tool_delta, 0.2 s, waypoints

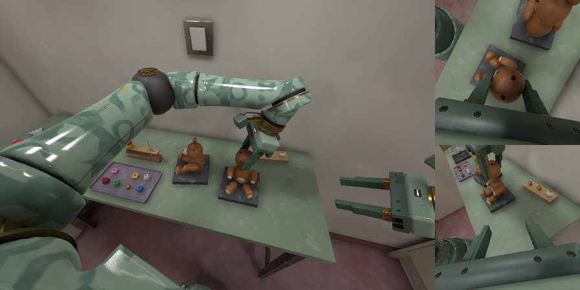R 299 339 181, -66 57 49, 59 -1 80, 63. L 82 362 307, -34 94 -2, -4 1 100, 53. Base. Head 26 45. Camera 497, 0 71 71, 100 0 0

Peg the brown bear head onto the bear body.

R500500500 L498498504500500502490 B500500500 E500500
